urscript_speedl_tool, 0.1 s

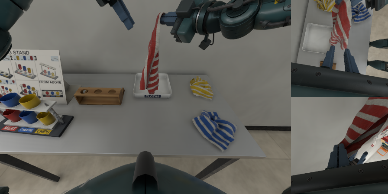R 60 58 437, -65 10 76, -45 75 -49, 2. L -52 68 429, 52 85 6, -6 11 -99, 24. Base. Head 0 43. Camera 478, 0 68 73, 100 0 0

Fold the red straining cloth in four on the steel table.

speedl(in_tool([-0.022, -0.028, -0.003, 0.23, 0.40, -0.31]), a=5) # right
rq_move(246) # right
speedl(in_tool([-0.022, -0.001, -0.046, 0.05, 0.17, 0.23]), a=5) # left
rq_move(199) # left
set_base([0.000, 0.000, 0.00])
set_head([0.00, 0.00])
